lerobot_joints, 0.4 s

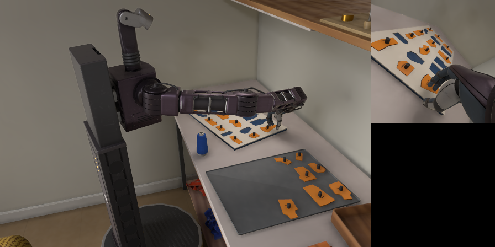R joints 83 31 -97 41 133 -76 -91, 591 -185 56, 1 2 -100, -3 100 2, 24, tips 12 21 105, 20 58 105, 5 58 105, -8 33 56, -18 33 50. Torso joints 569. Base. Camera -253 -1129 782, 35 80 -49, 89 -44 -8
{"j1.pos": 82.9, "j2.pos": 31.1, "j3.pos": -96.5, "j4.pos": 40.6, "j5.pos": 132.5, "j6.pos": -75.8, "j7.pos": -91.2, "grip.pos": 30, "thumb_x.pos": 12.5, "thumb_y.pos": 21.4, "thumb_z.pos": 104.9, "index_x.pos": 20.2, "index_y.pos": 57.7, "index_z.pos": 105.4, "middle_x.pos": 5.0, "middle_y.pos": 58.0, "middle_z.pos": 105.2, "ring_x.pos": -8.0, "ring_y.pos": 33.5, "ring_z.pos": 55.8, "little_x.pos": -18.0, "little_y.pos": 33.2, "little_z.pos": 50.0, "t1.pos": 569.1, "forward.pos": 0.0, "left.pos": 0.0, "turn_left.pos": 0.0}

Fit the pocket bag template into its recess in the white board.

{"j1.pos": 83.0, "j2.pos": 31.0, "j3.pos": -96.6, "j4.pos": 41.0, "j5.pos": 132.4, "j6.pos": -75.6, "j7.pos": -90.8, "grip.pos": 29, "thumb_x.pos": 12.3, "thumb_y.pos": 21.5, "thumb_z.pos": 104.9, "index_x.pos": 20.1, "index_y.pos": 58.1, "index_z.pos": 105.5, "middle_x.pos": 5.0, "middle_y.pos": 57.9, "middle_z.pos": 105.1, "ring_x.pos": -8.1, "ring_y.pos": 33.4, "ring_z.pos": 55.8, "little_x.pos": -17.8, "little_y.pos": 33.2, "little_z.pos": 50.1, "t1.pos": 569.1, "forward.pos": -13.7, "left.pos": -82.2, "turn_left.pos": 5.2}
